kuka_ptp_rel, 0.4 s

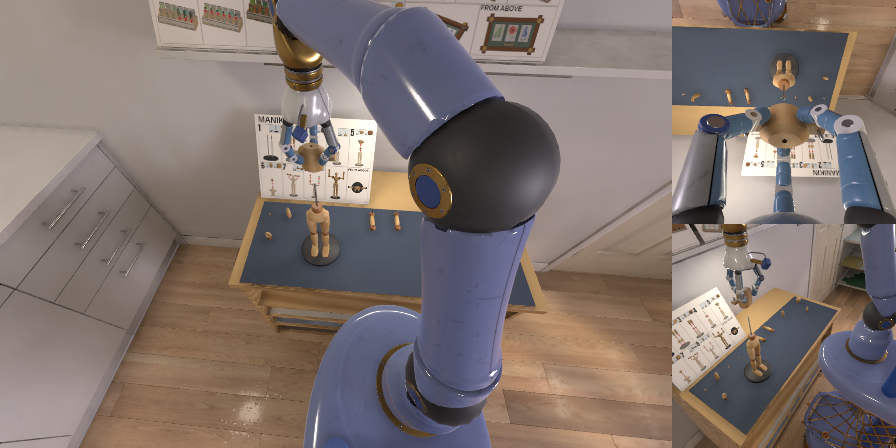R joints -32 15 2 77 0 87 -29, 438 246 422, 1 0 -100, 47 88 0, 38, tips 0 -26 146, 22 13 146, -26 14 147. Torso joints 577. Base. Camera 12 158 790, 57 5 -82, 9 -100 0

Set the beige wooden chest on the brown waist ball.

PTP_REL {A1 0.28, A2 -0.34, A3 0.44, A4 4.80, A5 -0.34, A6 -4.75, A7 -2.54}
GRIP(23.5)
SET_thumb({thumb_x -1.0, thumb_y -1.7, thumb_z 1.0})
SET_index({index_x 1.3, index_y 0.2, index_z 1.0})
SET_middle({middle_x 1.4, middle_y -0.1, middle_z 0.1})
